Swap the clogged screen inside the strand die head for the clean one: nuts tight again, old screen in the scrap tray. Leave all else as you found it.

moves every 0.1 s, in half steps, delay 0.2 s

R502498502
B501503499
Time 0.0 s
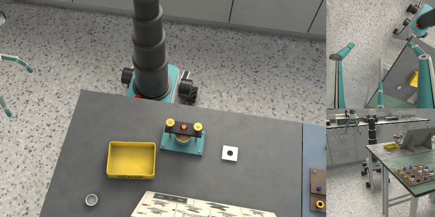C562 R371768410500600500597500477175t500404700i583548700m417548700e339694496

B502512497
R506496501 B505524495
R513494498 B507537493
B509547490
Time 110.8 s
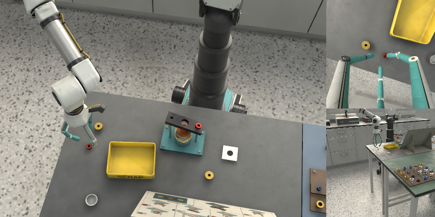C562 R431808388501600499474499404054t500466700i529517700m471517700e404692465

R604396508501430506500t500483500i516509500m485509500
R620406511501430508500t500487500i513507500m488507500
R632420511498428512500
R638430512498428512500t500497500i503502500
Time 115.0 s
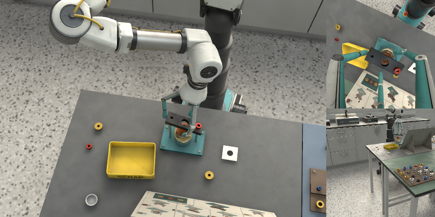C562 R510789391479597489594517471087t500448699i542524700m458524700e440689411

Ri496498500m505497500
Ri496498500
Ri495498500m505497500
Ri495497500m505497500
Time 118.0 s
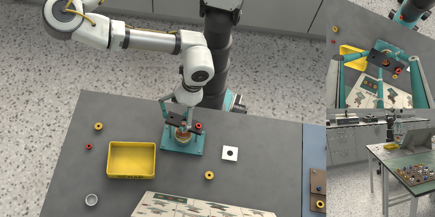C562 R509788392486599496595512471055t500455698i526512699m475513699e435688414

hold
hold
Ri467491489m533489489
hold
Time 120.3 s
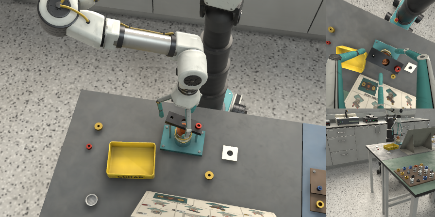C562 R510788391491600500595508471101t500442700i549528699m452528699e433688416

hold
R504490503
R506480503
R510468504500496502500
R511462504502486502500i499500500m501500500
R517468505503458505500t500505500i493496500m507496500
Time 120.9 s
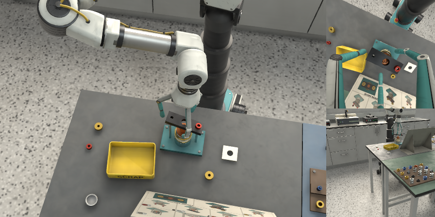C562 R510787392491600500595508471100t500444700i549528699m452528699e433686416

R522478504507428507500t500502500i498499500m502499500e527462474
R526490504510396512500t500505500i494497500m505497500
R528498505514374515500t500501500i499500500m499500500
R528502505515360517500i500500501
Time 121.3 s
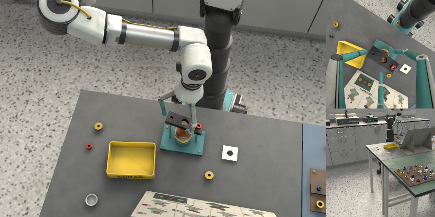C562 R512782392489599499599511495092t500447700i545526699m455526699e437681412

R527504507515356517500t500501500i500500501m500499500
R525504506514362515500m501500500
R523504506514376513500i499500500m501500500e539468476
R518506503510404510500e527472482
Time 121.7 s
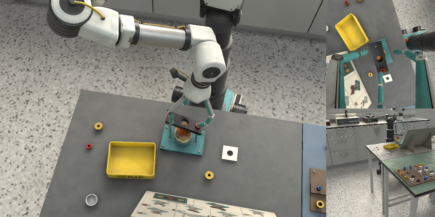C562 R516783392482598496575517564090t500448700i544525700m456525699e446676406

R510512504507432507500
R504518501503462505500
R500526500
R496530499
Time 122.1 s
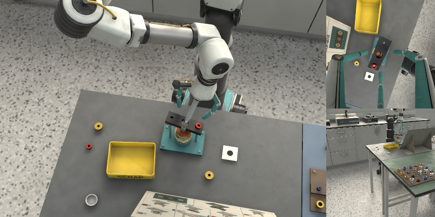C562 R518784393480598491533515593089t500449700i544525700m456525699e450673403

R496530499
R496524499
R498516500500500500500
hold
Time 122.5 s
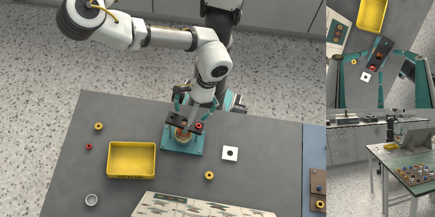C562 R517789392480598491528515595089t500449700i544525700m456525699e450676403

R502504500
hold
hold
hold
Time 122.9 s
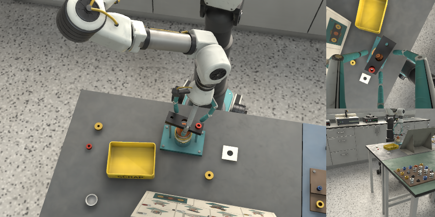C562 R517790392480598491528515595089t500449700i544525700m456525699e450677403

Rt500503500i498499500m502498500
Rt500505500i496497500m504497500
Rt500505500m504497500
Rt500504500i496497500m504498500
Rt500510499i488493498m512493499
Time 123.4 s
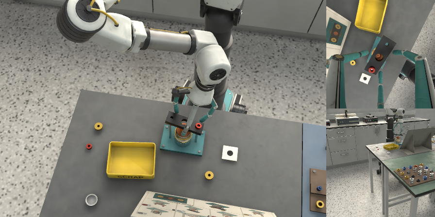C562 R517791392480598491528515595082t500453700i541524700m459523700e450677403

Rt500502500i498499500m502499500
Rt500509499i489494498m511494499
Rt500502500i500500501m500500501
Rt500510499i487493498m513493498
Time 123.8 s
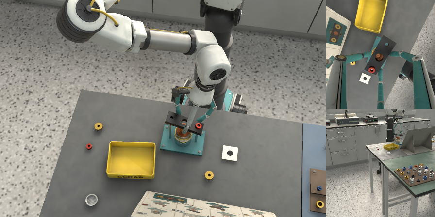C562 R517791392480598491528515595067t500459699i534519699m466519699e450677403

Rt500499501i503501501m498501501
Rt500500501i500499500m500499500
R502498500t500509498i494494498m506494498
R500498498t500518496i479487494m521487494
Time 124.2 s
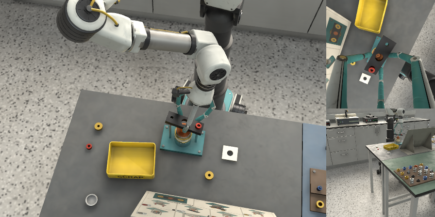C562 R517791392480598491528515595057t500463700i529518699m471518699e450677403

Rt500530491i465479487m535479487
R501498496t500539487i461473482m539473482
Rt500540486i473472485m527472485
Rt500536490i489472493m510472493
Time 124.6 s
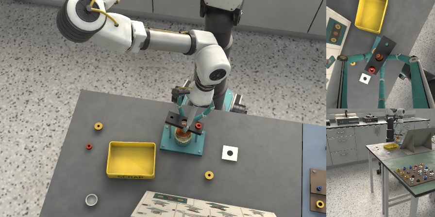C562 R516791392480598491528514595037t500466699i511516695m489517695e450678403

Rt500528493i502475498m497475498
Rt500522495i511479501m489479501
R501496496t500518497i513484502m487484502
Rt500514498i514489502m486489502
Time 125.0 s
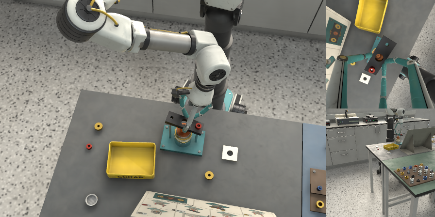C562 R516791392480598491528514595033t500465699i507516695m493516695e450677403

Rt500512499i512491502m487491502
Rt500510499i509492501m491492501
Rt500513498i504489500m495489500
Rt500515497i501486498m498486498
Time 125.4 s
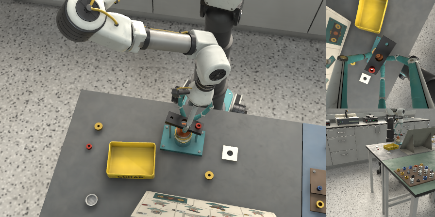C562 R516791392480598491528514595043t500465699i518517699m482517698e450677403

Rt500517496i500485498m499485498
R502498498t500515497
R502498500t500516496i500484497m500484498
R502498500500500500500t500517496i499483497m500483498
R502496500502500498500t500518496i499483497
R500494498505500497500t500523494i495481496m503480496
R500492498505502493500t500525494i493479495m506478495
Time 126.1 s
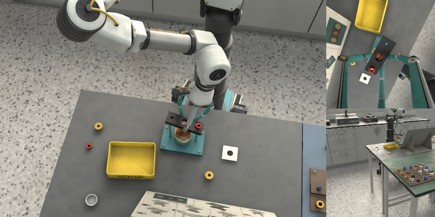C562 R517791392480598491528514595043t500465699i519516698m482516698e450677403

R500490498507502493500i493478495
R500488498507502493500i494478495m505478495
Ri495479495
hold
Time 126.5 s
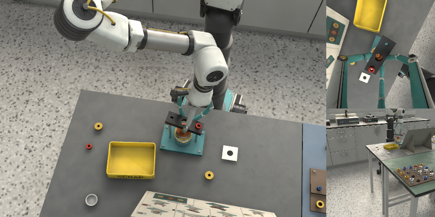C562 R517790392483598495529510595042t500464699i518515698m482515698e448677405

Rt500525494i496480495m504479495
hold
hold
R502494500496500499500
R502498500494500499500t500526494i495479495m505478495
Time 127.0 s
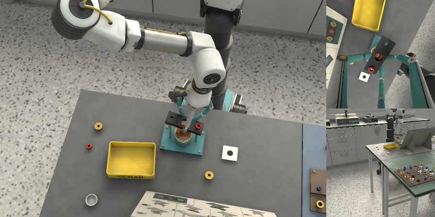C562 R517790392485599497529507595043t500464699i518515698m482515698e447677405

R502498502492500497500
R502498502490500496500
R502498502493500495500
R500498502495500493500
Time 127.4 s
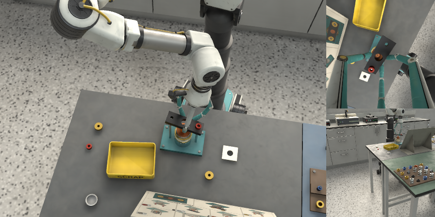C562 R517790392486599494529510595042t500464699i518514698m482515698e446677406

R500496500495500491500
hold
hold
R502496500i496479496m506478495
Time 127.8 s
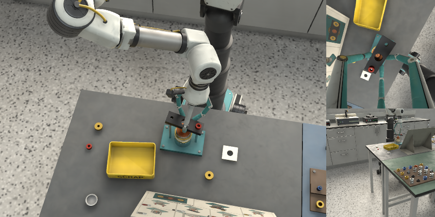C562 R517790392490599491529512595042t500464699i518514698m482515698e443678408

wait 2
Rt500514497i496492498m504492497
Rt500501500i499500500m499500500
Rt500499500i501500500m499500500
Rt500498500i502500500m498500500
Rt500498500i503500500m497500500
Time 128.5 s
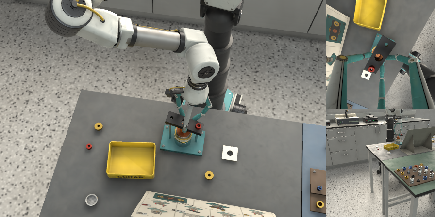C562 R516790392490599491529512595045t500462700i518516698m482517699e442678408

Rt500498500i503500500m497500500
Rt500493500i514504501m486504500
Rt500495500i517505501m482504500
Rt500498500i515504501m484504500
Rt500503500i505501500m495501500
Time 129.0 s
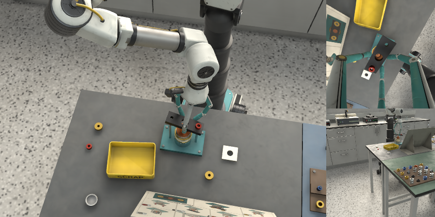C562 R517790392491599490529512595060t500457699i527518699m473519699e442678408

R502498502500500502500t500504500i500499500m501499500
R502500502501500508500i498499500m503499501
R501500504500500514500
R502502502501500518500
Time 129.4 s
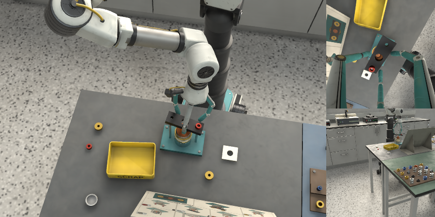C562 R516790392490599490529512595070t500459699i536521699m464521699e442678408

R502500502501500518500
R502500502
hold
hold
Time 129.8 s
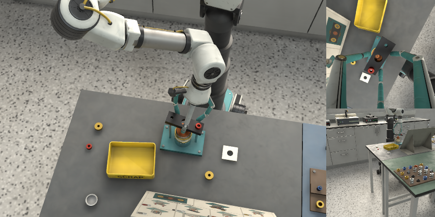C562 R516791393482598491528514595068t500459699i535520699m465520700e449678404

hold
Rt500503500i498499500m503498500
Rt500508500i493496500m508495500
Rt500501500i498499500m502499499
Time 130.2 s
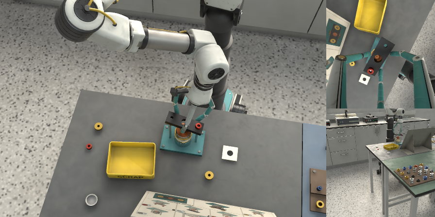C562 R515791393480598491528514595067t500460699i535520699m466520700e449678404

Rt500510498i487493498m512493497
Rt500523494i473484492m527484491
Rt500537488i457475482m543475482
Rt500540486i466475483m535474483
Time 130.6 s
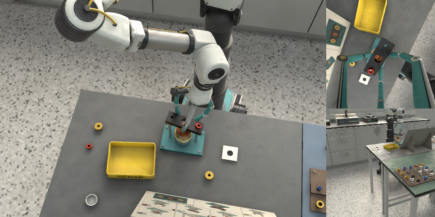C562 R515791393480598491528514595048t500464699i522516698m478516698e449678404

Rt500548483i477472487m523471487
Rt500539489i494473495m506473495
Rt500534491i500475497m500474497
Rt500530493i507476499m493476499
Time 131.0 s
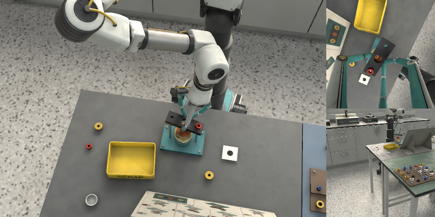C562 R515791393480598491528514595032t500465698i505515694m495515694e449678404

Rt500526494i511481500m489480500
Rt500522495i513485501m487485501
Rt500519497i514490502m486489502
R502498500500502500500t500518497m489490501
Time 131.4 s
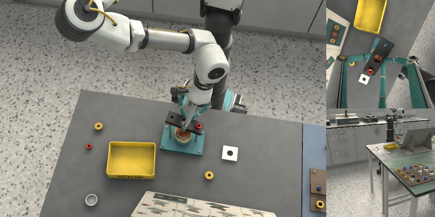C562 R515791393480598491528514595035t500463699i511514696m489514696e449678404

R504496503500506500500t500525494i504483498m497483498
R505498505500510500500t500537489i493477494m508477494
R507498505500514500500t500540487i490475492m511475492
R507498507500518500500t500534490i489475492m510474492
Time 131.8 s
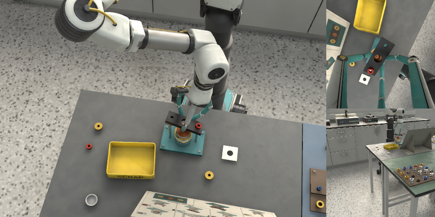C562 R516791393480598492530514594041t500464699i517514698m484515698e449678404

R509496508500520500500i492475493m508474493
R509496508500522500500t500534491i493475494m506474494
R509496506500520500500t500536490i493474493m507473493
R507496505500516500500i492473493m508472492
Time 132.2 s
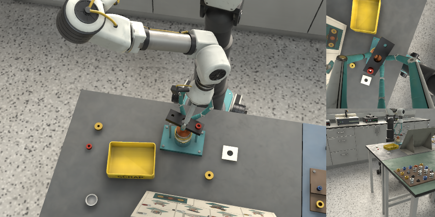C562 R516791394479598494540514591039t500463699i516514697m485514697e450679404

R506496503500512500500i493473493
hold
hold
hold
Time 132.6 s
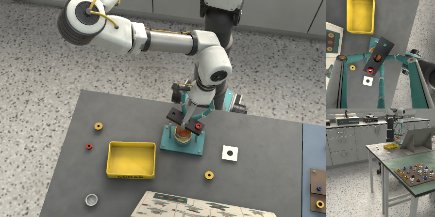C562 R517791395479598496547514587039t500463699i516513697m485513697e450680403

Rt500538489
R502494500498500502500
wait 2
R502496500501500496500
R500496502501502492500
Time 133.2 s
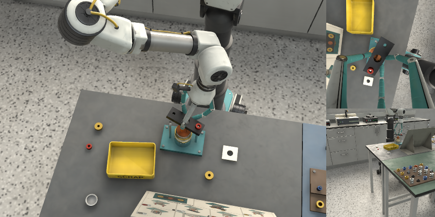C562 R517791395479598495547514587039t500463699i516513697m485513697e450680403

R500498502502502486500
R498498502503502482500
R498498500503502482500
R498498500503502482500
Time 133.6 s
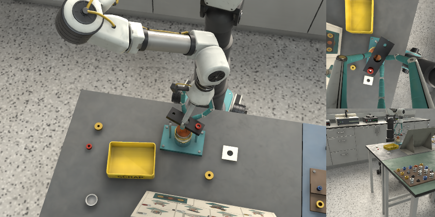C562 R517791395483599497548511587039t500463699i516513697m485513697e446681406

R498498500503502484500
R498496500503500484500
R500492500502500486500
R500490502502500488500
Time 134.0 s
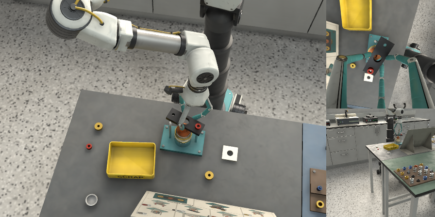C562 R517792395493600499549505587039t500463699i516513697m485513697e439682410

R500488502
R502488502499500494500
Rt500539488i492473492
hold
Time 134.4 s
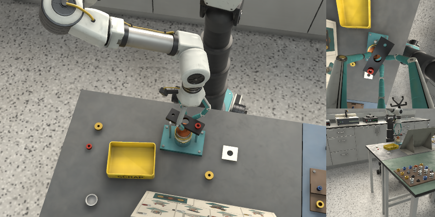C562 R517791395499600500549501587039t500463699i516513697m485513697e435681413

hold
Rt500540488i491472492m508471492
Rt500541488i490472492m509471492
Rt500541487
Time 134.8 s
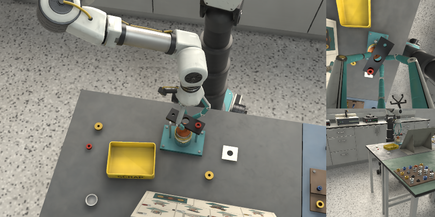C562 R517790395501600499549500587039t500462699i516512697m485513697e435681414

hold
hold
Rt500540488i492473492m508472492
R502494502
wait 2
R504490501
R504486501
R504482501
R502476502
R502474502
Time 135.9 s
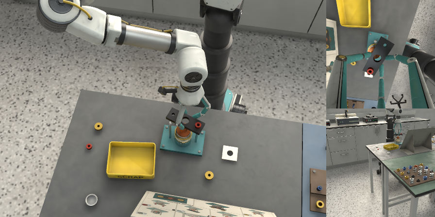C562 R517789395501600499549500587039t500462699i516512697m485512697e435681414

R502472500
R504474501
R504476501
hold
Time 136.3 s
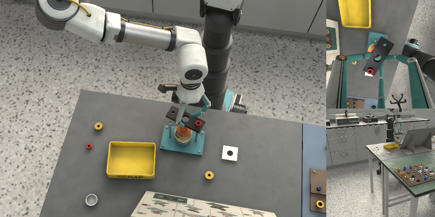C562 R517786395501600499549500587039t500462699i516512697m485512697e434678414

hold
hold
hold
hold
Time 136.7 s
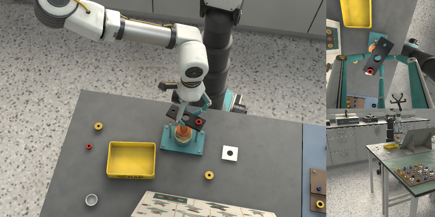C562 R517784395501600499549500587039t500462699i516512697m485512697e434677414

hold
hold
R502498500
Ri492474493m507473493
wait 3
R493494507500498502500
R480494513500496502500i493474493
R460494519500492502500e464488532
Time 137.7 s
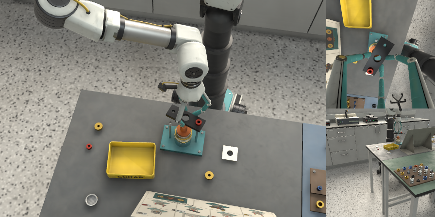C562 R517785395501600499549500587039t500462699i516512697m485513697e434677415

R445496525500490500500e449482546
R432498531500486500500
R423500535500484500500
R416504538500484500500t500539488i494475494m506474493
